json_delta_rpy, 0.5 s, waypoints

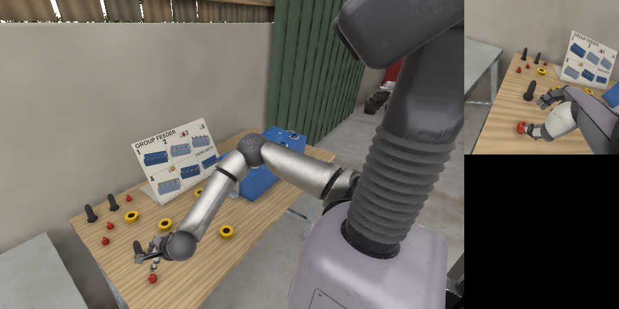R 509 115 107, 23 39 -89, 87 -50 1, 39, tips 13 14 105, 20 65 106, 5 65 105, -8 34 55. Base. Camera 54 273 713, 57 -65 -50, -75 -66 0

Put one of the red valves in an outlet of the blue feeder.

{"arm": {"position": {"x": -0.5, "y": 1.4, "z": -54.5}, "rotation": {"roll": 0.0, "pitch": 0.5, "yaw": 0.5}, "thumb": {"thumb_x": 0.1, "thumb_y": -0.3, "thumb_z": 0.0}, "index": {"index_x": 0.0, "index_y": 0.2, "index_z": 0.0}, "middle": {"middle_x": 0.0, "middle_y": 0.2, "middle_z": 0.0}, "ring": {"ring_x": 0.0, "ring_y": -0.2, "ring_z": 0.4}}, "base": {"forward": -0.1, "left": -0.1, "turn_left": 0.0}}
